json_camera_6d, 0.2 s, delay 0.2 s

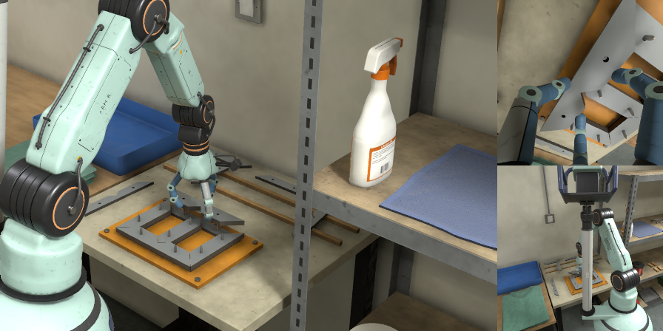R -112 92 1939, 4 86 51, -63 42 -65, 69, tips 0 -23 149, 46 27 144, -44 26 145. Base. Camera 1059, 1 -88 -47
{"arm": {"position": [-0.112, 0.092, 1.939], "rotation": [0.772, 0.303, -0.558, -0.634, 0.417, -0.651], "gripper": 0.069, "thumb": [0.000, -0.023, 0.149], "index": [0.046, 0.027, 0.144], "middle": [-0.044, 0.026, 0.145]}, "base": [0.000, 0.000, 0.000]}

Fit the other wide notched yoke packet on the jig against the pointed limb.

{"arm": {"position": [-0.113, 0.103, 1.944], "rotation": [0.773, 0.303, -0.557, -0.633, 0.427, -0.646], "gripper": 0.054, "thumb": [0.000, 0.005, 0.136], "index": [0.043, 0.010, 0.143], "middle": [-0.042, 0.009, 0.143]}, "base": [0.000, 0.000, 0.000]}
